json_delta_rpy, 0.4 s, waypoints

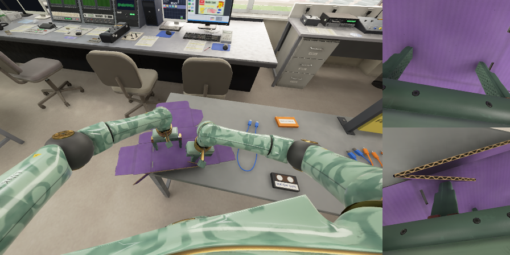R 386 -78 26, 1 27 -96, 6 96 27, 0. L 484 31 15, -7 1 -100, 8 100 0, 109. Base. Head -11 53. Camera 123 -15 626, 59 -12 -79, -20 -98 0

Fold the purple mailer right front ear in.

{"right": {"position": {"x": 60.9, "y": -55.3, "z": 11.4}, "rotation": {"roll": -7.5, "pitch": 0.7, "yaw": -0.1}}, "left": {"position": {"x": -3.5, "y": 2.2, "z": -12.0}, "rotation": {"roll": 0.7, "pitch": 0.8, "yaw": -0.2}, "grip": 1.00}, "base": {"forward": -0.1, "left": -0.1, "turn_left": 0.0}}
